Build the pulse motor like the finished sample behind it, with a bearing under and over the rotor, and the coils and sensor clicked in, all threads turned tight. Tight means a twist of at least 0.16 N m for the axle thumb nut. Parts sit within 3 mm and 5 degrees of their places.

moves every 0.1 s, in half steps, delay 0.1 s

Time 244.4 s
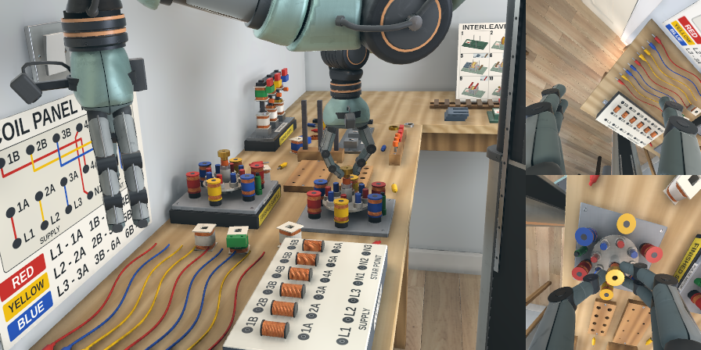C519 R535597531501600500400501508016t500483645i512516646m488517646e598506568 L458553394500600500466500594127t500575645i512426647m488426647e533512412

R502498499500614500500
R502498499502614499500
R502498499502614499500
R502498499502612499500
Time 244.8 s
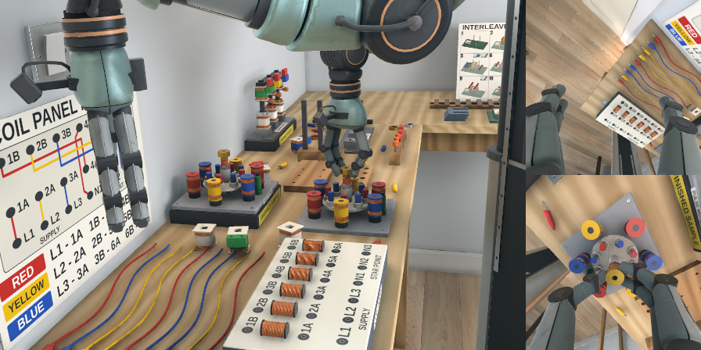C519 R535597531502600500438501578016t500483645i512516646m488517646e598507568 L458553394500600500466500594127t500575645i512426647m488426647e533512412

R502498499502614499500
R500498500502614499500
R500498500503614501500
R503498501503608501500
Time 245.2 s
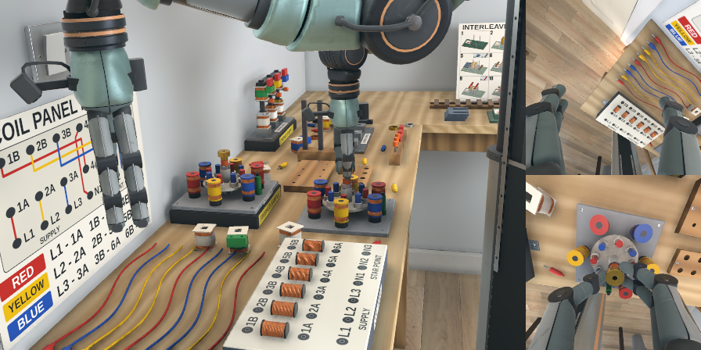C519 R535597531502600500516500599016t500483645i512516646m488517646e597507568 L458553394500600500466500594127t500575645i512426647m488426647e533512412

R503498501500588500500
R503498501500564500500
R502498499502534499500
hold
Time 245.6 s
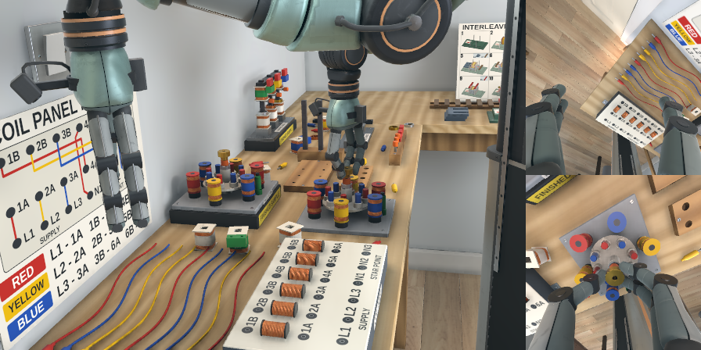C519 R534597531501600500567499574016t500483645i512516646m488517646e597507568 L458553394500600500466500594127t500575645i512426647m488426647e533512412

R502498499500502500500
hold
hold
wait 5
Rt500508497i500495498m500494498
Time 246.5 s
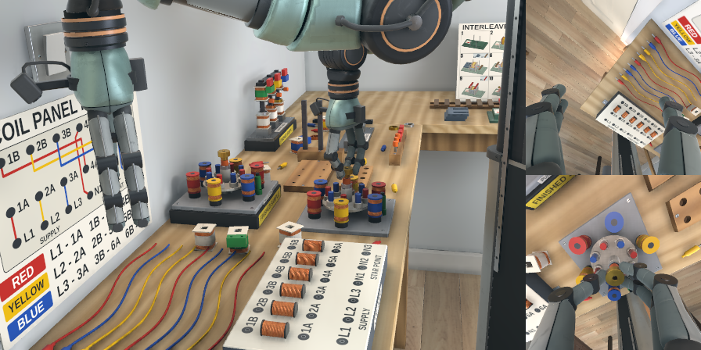C519 R534597531502600500568499573016t500483645i512516646m488517646e597507568 L458553394500600500466500594127t500575645i512426647m488426647e533512412

R502496499500496500500t500499500i500499500m500499500
R504496499500492500500t500498500i500501500m500501500
R504498499500484500500t500497500i500503500m500503500
R501498497498464501500t500497500i500504500m500504500
R501498497498440501500
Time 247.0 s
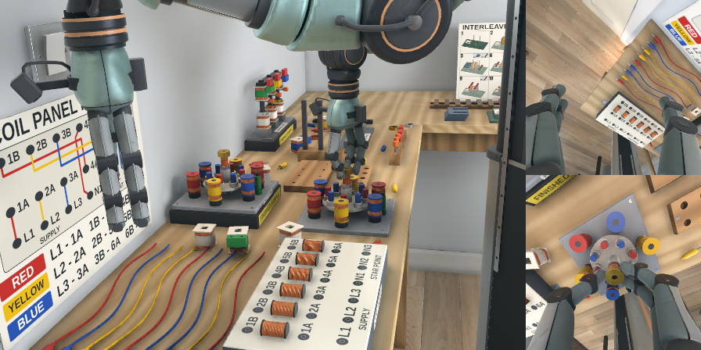C519 R535597531502600500564499577021t500481646i512518646m488518647e597507568 L458553394500600500466500594127t500575645i512426647m488426647e533512412

R504498499498418501500m500501500
R504498500498400501500t500499500
R504498500498392501500
R504500500498390501500m500501500
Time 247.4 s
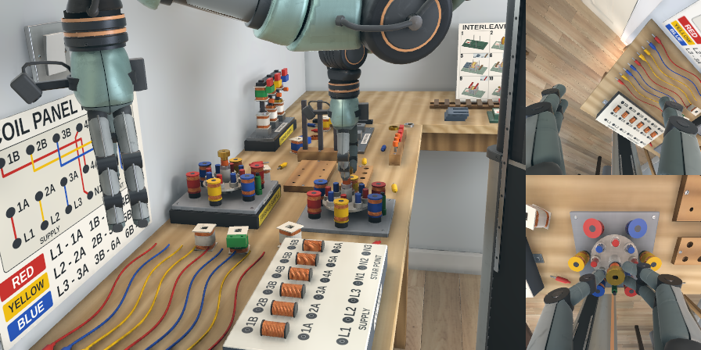C519 R535597531502600500512500599026t500478646i512521646m488521647e597507568 L458553394500600500466500594127t500575645i512426647m488426647e533512412

R504500500498390501500
R504498500498390501500
R504498500498390501500
R504498500498392501500
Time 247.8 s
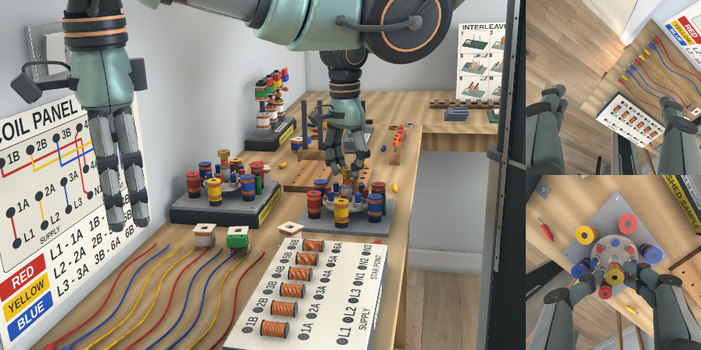C519 R535597531502600500437501577027t500478646i512521646m488522647e597507568 L458553394500600500466500594127t500575645i512426647m488426647e533512412

R503498501498390501500
R503498501498388501500
R503500501498388501500
R503500501498392501500
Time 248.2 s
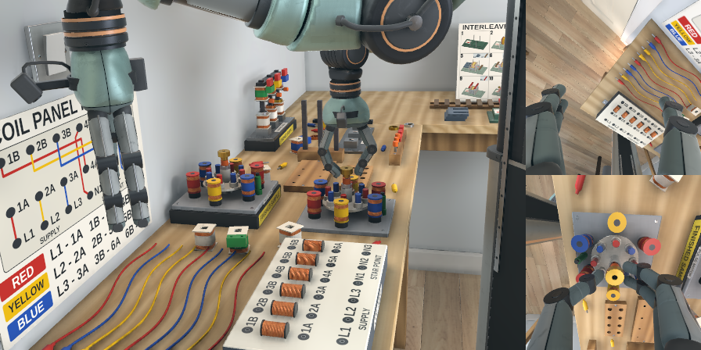C519 R535597531502600500400502508027t500478646i512521646m488522647e597506568 L458553394500600500466500594127t500575645i512426647m488426647e533512412

R501498502498390501500
R501498502498388501500
R501498502498390501500
R501498502500390500500
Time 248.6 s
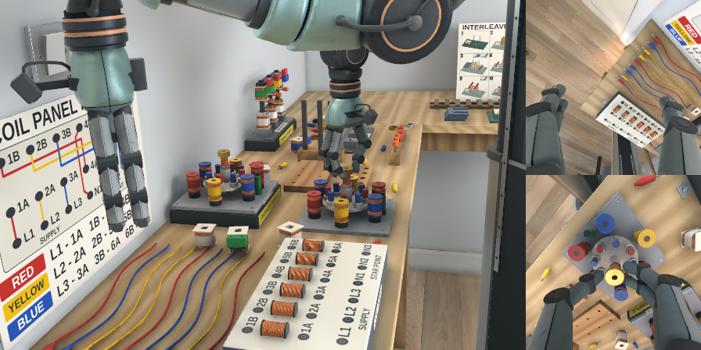C519 R535597532502600499425501434027t500478646i512521646m488522647e597506569 L458553394500600500466500594127t500575645i512426647m488426647e533512412

R500498500500390500500
R500500500498390501500
R500500500498390501500
R500498500498390501500
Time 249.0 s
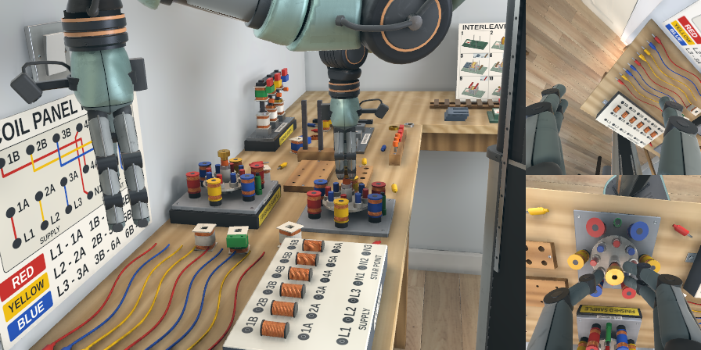C519 R535597532502600500495500400027t500478646i512521646m488522647e597506569 L458553394500600500466500594127t500575645i512426647m488426647e533512412

R499498498498392501500
R499498498498390501500
R501498497498390501500
R501498497498388501500
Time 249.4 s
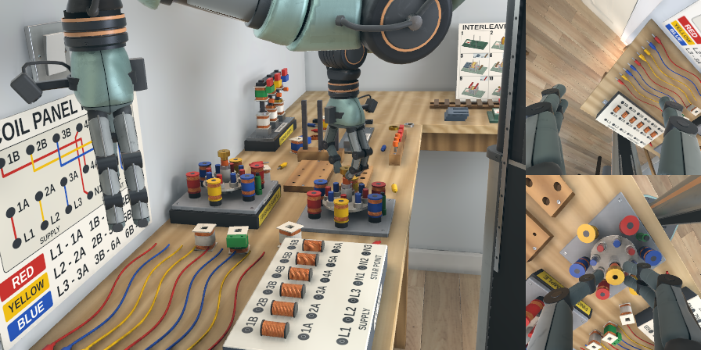C519 R534597532502600500568499427027t500478646i512521646m488522647e596507569 L458553394500600500466500594127t500575645i512426647m488426647e533512412

R501498497498390501500
R501500497498392501500
R501500497500414500500
R502498499500436500500
